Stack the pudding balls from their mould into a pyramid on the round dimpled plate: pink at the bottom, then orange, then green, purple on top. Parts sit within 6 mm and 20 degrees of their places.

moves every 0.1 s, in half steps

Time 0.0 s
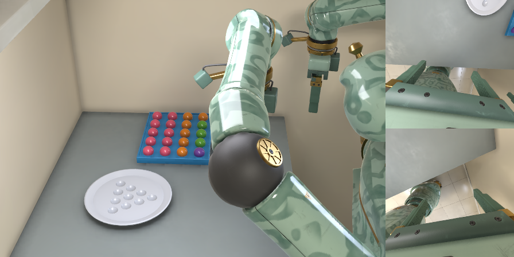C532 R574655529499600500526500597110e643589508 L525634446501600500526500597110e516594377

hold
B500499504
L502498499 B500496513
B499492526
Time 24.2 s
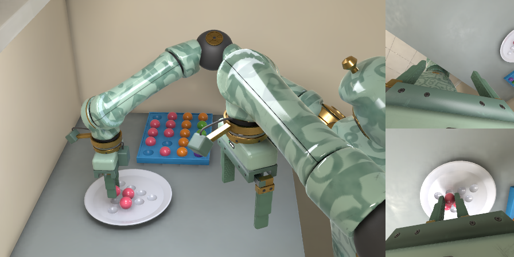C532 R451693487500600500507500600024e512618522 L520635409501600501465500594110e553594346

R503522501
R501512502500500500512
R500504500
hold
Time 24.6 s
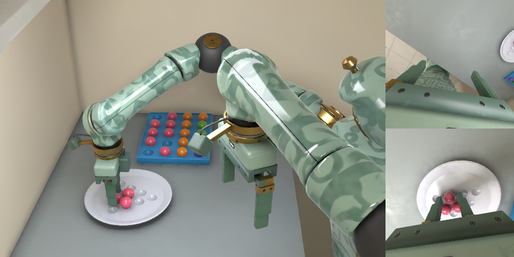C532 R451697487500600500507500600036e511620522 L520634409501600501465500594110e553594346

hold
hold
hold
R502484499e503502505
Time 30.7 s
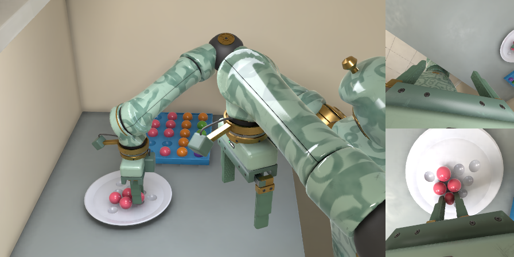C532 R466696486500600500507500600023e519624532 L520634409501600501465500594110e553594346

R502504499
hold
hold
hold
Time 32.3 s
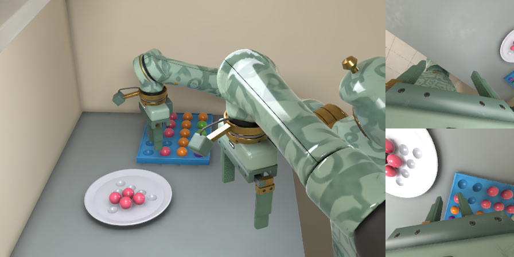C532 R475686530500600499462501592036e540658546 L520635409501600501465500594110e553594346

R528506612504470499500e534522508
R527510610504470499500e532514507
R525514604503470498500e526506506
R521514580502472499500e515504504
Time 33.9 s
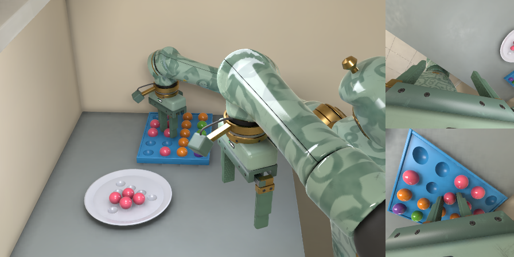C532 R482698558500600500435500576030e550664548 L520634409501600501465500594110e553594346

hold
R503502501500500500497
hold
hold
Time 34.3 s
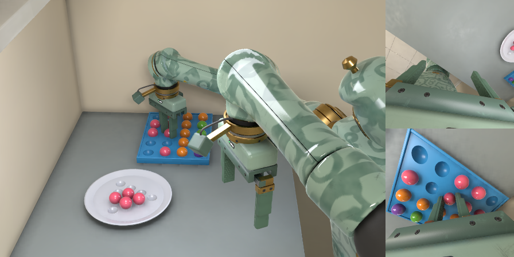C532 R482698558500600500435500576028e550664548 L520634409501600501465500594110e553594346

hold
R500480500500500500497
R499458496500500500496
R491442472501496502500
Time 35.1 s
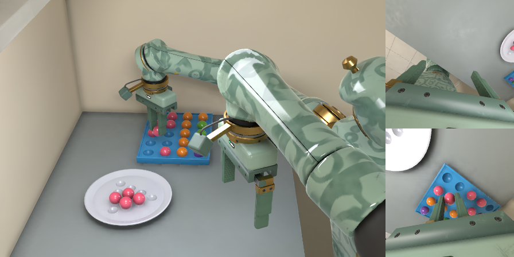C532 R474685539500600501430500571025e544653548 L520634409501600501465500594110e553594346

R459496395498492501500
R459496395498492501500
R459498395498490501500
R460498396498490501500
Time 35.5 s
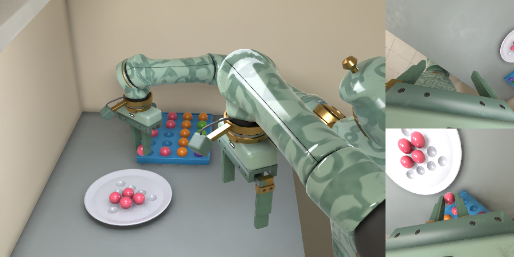C532 R466685516500600501425500566025e533643544 L520634409501600501465500594110e553594346

R459496397498490501500
R459498397498490501500
R458500396498490501500e437454446
R460506399498492501500e439466443
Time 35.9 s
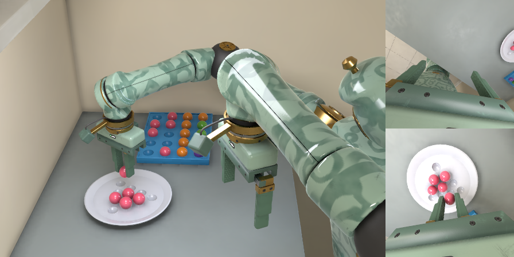C532 R457685493501600501420500561025e519631534 L520635409501600501465500594110e553594346

R462512405498492501500e442476440
R470510428498492501500
R482508452498492501500
R490502475
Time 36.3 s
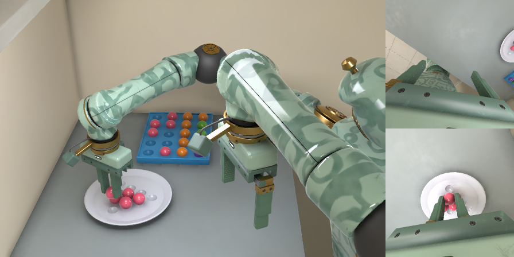C532 R451688479501600500417500556025e509627523 L520634409501600501465500594110e553594346

hold
hold
hold
R499518503
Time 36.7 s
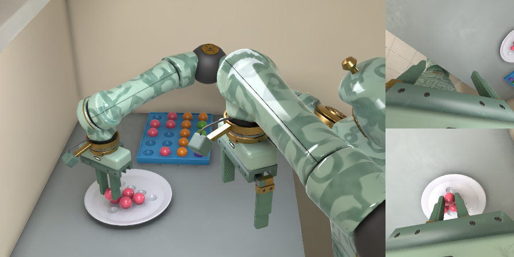C532 R451688479500600500417500556025e509627522 L520634409501600501465500594110e553594346

R499536503
R500538500
R500532500
R502522499
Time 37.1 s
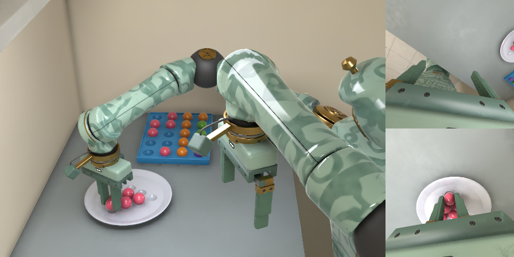C532 R451696479500600500417500556025e508629522 L520634409501600501465500594110e553594346

R503512501501500502511
hold
R500500500
hold
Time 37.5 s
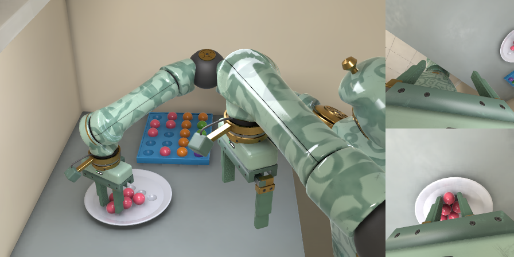C532 R451697479500600501417499556036e508630522 L520634409501600501465500594110e553594346

hold
hold
R503482501
R504466502
R511448516498492501500
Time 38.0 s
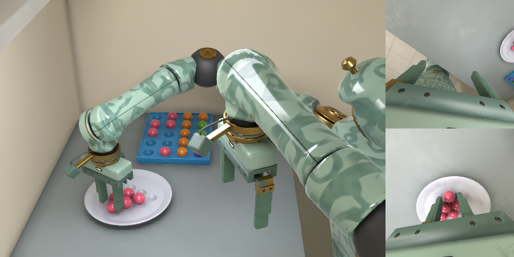C532 R451694479500600501417499556036e508628522 L520634409501600501465500594110e553594346

R520442537500484500500
R533460562499480498500e543512548
R543484580499478498500e553534560
R547498589500480500500e562546562
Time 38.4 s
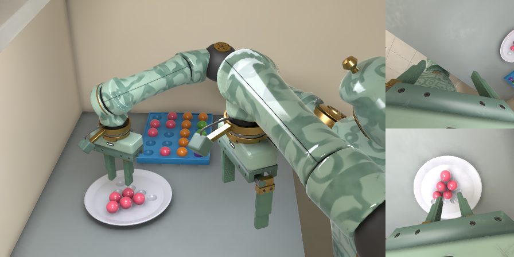C532 R457685492500600499410500544036e518631532 L520634409501600501465500594110e553594346

R549504590502480499500
R549504590502480499500
R549504590502480499500
R549506590502478499500
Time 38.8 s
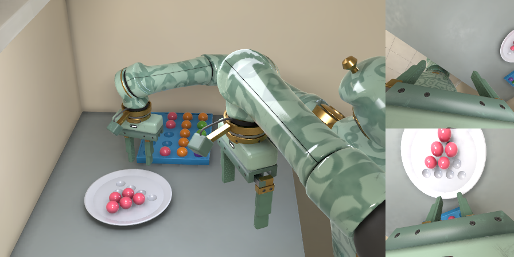C532 R467686511499600499405499530036e532642544 L520634409501600501465500594110e553594346

R548510591502478499500
R546512588502480499500
R543514580502480499500
R535512561502482499500
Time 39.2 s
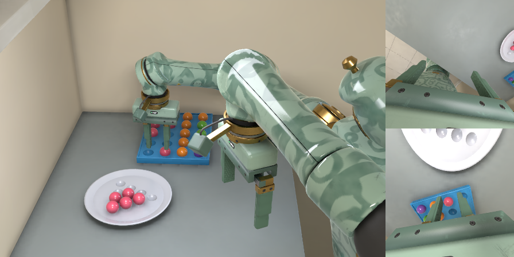C532 R477689530499600499401499514036e544654548 L520634409501600501465500594110e553594346

R522508539502486499500
R511504519
hold
hold
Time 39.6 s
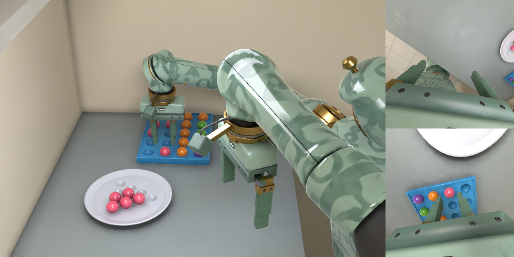C532 R480690535500600500400500508036e547658549 L520634409501600501465500594110e553594346

hold
hold
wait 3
R501514497
R499530496
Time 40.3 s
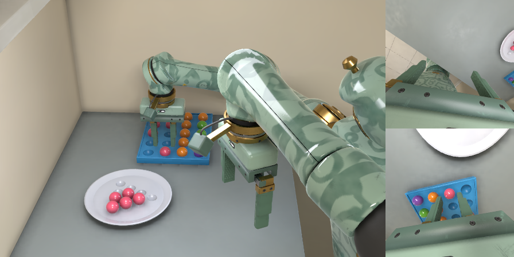C532 R480692535500600500400500508036e547658549 L520634409501600501465500594110e553594346

R501534497
R500528500500500500497
R501518502
R503510501500500500497
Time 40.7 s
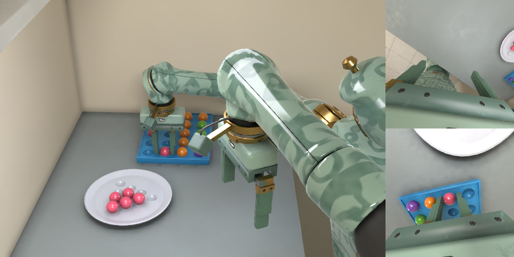C532 R480698535500600500400500508030e548660549 L520634409501600501465500594110e553594346

R502504499
R500502500500500500497
hold
hold
hold
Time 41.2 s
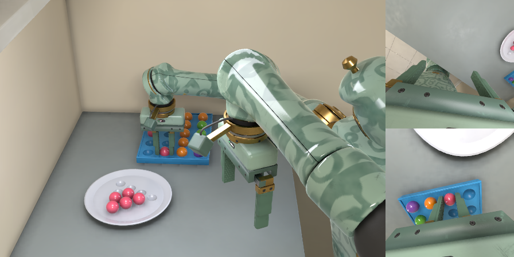C532 R480698535500600500400500508027e548661548 L520634409501600501465500594110e553594346

R502482499500500500497
R499464496500502500496
R494448480500512500500
R486440459500522500500
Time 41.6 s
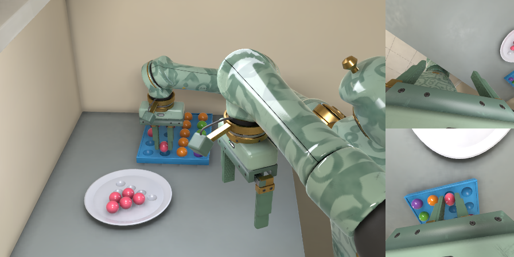C532 R479693534500600500401500510024e547657549 L520634409501600501465500594110e553594346

R479454430500528500500
R472476410500530500500
R468492403500530500500
R467498402498528501500
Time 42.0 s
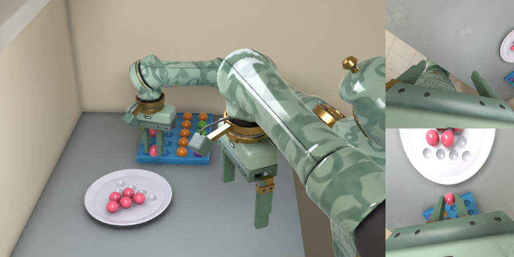C532 R473685515501600501406500533024e536646546 L520634409501600501465500594110e553594346

R469506405498528501500
R471510411498530501500
R478510433498526501500
R487508456498520501500
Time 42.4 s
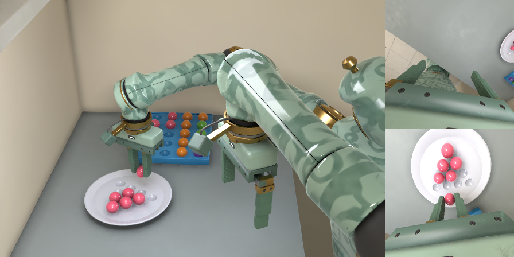C532 R467687496501600501415500552024e525636539 L520635409501600501465500594110e553594346

R494504480
R498500494498504501500
hold
hold
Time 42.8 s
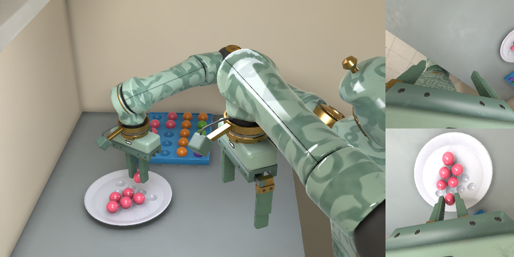C532 R466687494500600500418500557024e523635538 L520634409501600501465500594110e553594346

R501518502
R502536503500498500500
R504538502e501516504
R503532501e501514502
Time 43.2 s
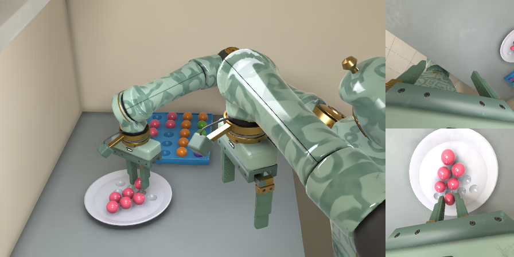C532 R466694494500600500417500556024e523637538 L520635409501600501465500594110e553594346

R502522499e503508501
R502512499500500500512e503504501
hold
hold
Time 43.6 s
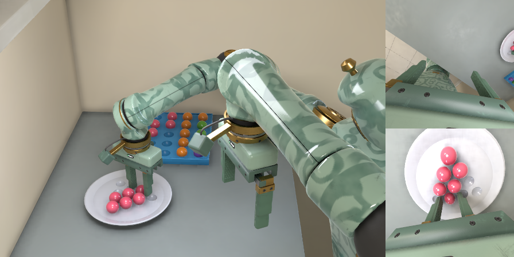C532 R466697494500600500417500556036e523638538 L520634409501600501465500594110e553594346

hold
hold
hold
R500484500
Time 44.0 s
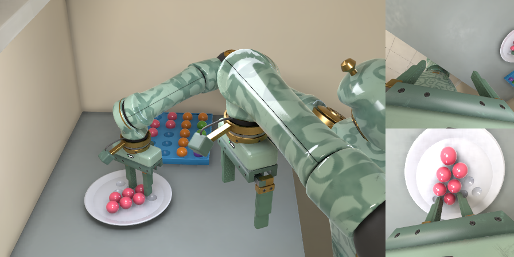C532 R466697494500600500417500556036e523638538 L520634409501600501465500594110e553594346

R501466504500502500500
R503448522501516502500
R504440545501530502500
R505458571500536500500
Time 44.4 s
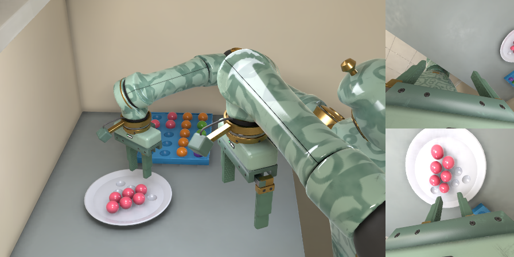C532 R467686501499600500426500568036e526638540 L520634409501600501465500594110e553595346

R507484592500536500500
R509500601500536500500
R508504604500536500500e537532518
R509504605502536499500e530526516
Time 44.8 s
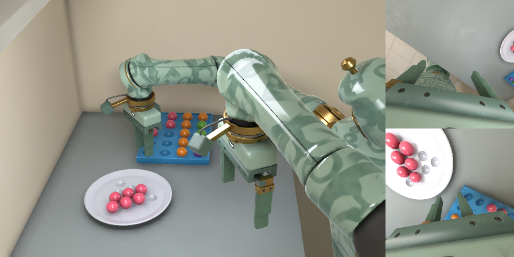C532 R468685523500600499447501585036e535645545 L520634409501600501465500594110e553594346

R509502605502536499500e525522512
R509504605502538499500e521520510
R507504606503538501500e516514506
R508506604503536501500
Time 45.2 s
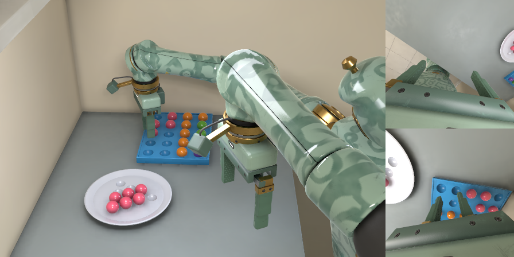C532 R470686545500600499472501596036e539649547 L520634409501600501465500594110e553594346

R508506604503536501500
R509510601503538501500
R508514594502536499500
R506512573502532499500
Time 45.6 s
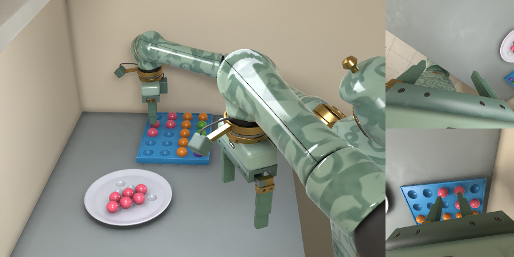C532 R471689564500600499496501600036e539649547 L520635409501600501465500594110e553594346

R503506547503524501500
R501502523503514501500
hold
hold
hold
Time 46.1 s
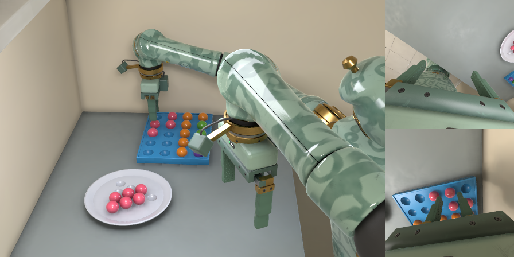C532 R471690570500600500508500600036e538648547 L520634409501600501465500594110e553594346

R500516500
R500532500499500503500
R501534502
R501528502500500500497
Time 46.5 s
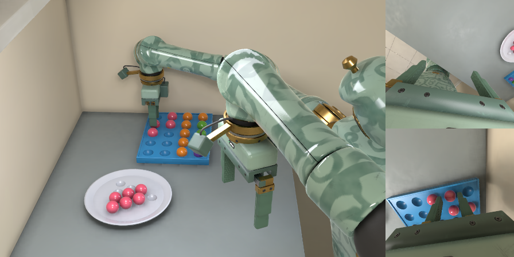C532 R471695570499600500508500600036e539650547 L520634409501600501465500594110e553594346

R500518500
R500510500500500500497
hold
R502500499500500500497
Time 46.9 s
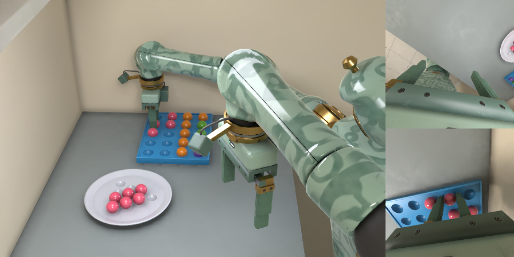C532 R471698570500600500508500600030e539650547 L520634409501600501465500594110e553594346

hold
hold
R500498500500500500497
hold
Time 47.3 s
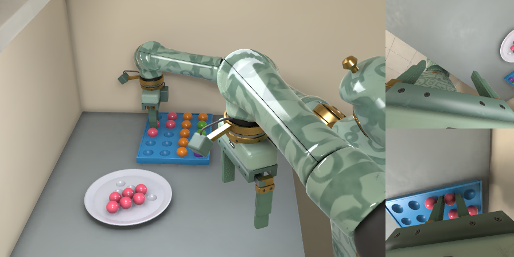C532 R471698570500600500508500600026e539650547 L520634409501600501465500594110e553594346

R500496500
R503482501
R502464496501502502497
R502446474501500502496
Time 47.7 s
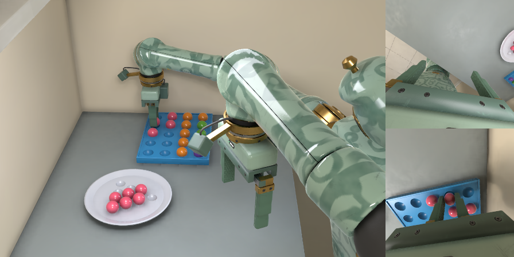C532 R471694570500600500508500600024e539650547 L520634409501600501465500594110e553594346

R502438450
R503456423
R503480401
R505494390
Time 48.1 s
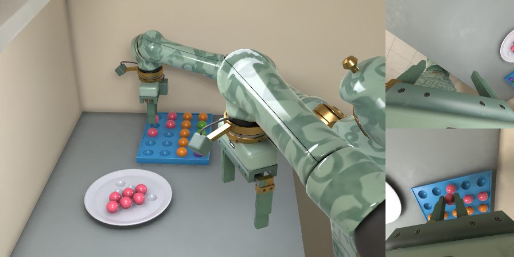C532 R471685554499600501508499600023e541651547 L520634409501600501465500594110e553594346

R505498390
R505498390
R505498390
R505498390
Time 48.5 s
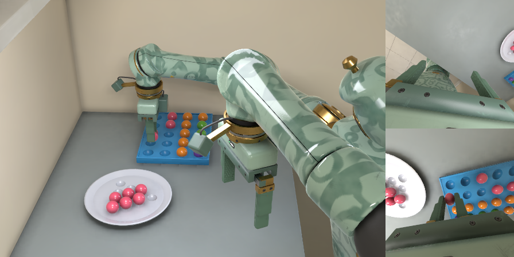C532 R472685531499600501508499600023e540650547 L520634409501600501465500594110e553594346

R505498387
R505500387
R505502390
R504508393497498499500
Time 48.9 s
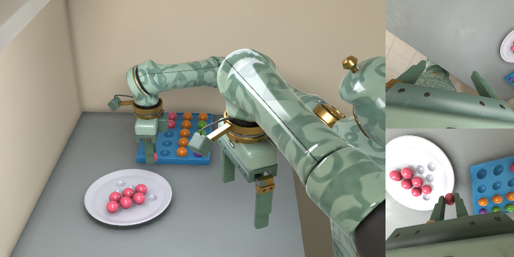C532 R473685507499600502508499600023e533643544 L520634409501600501465500594110e553594346

R504514400e461470478
R503512423e465480480
R504510449e475486485
R504504473e488492493
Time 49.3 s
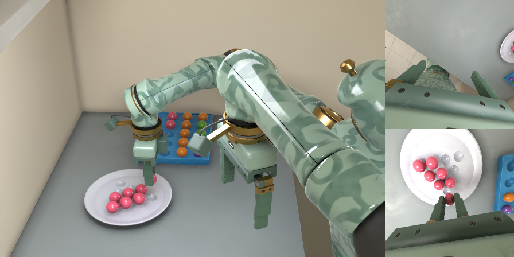C532 R473687491500600501507499600023e526638540 L520635409501600501465500594110e553594346

hold
hold
hold
hold
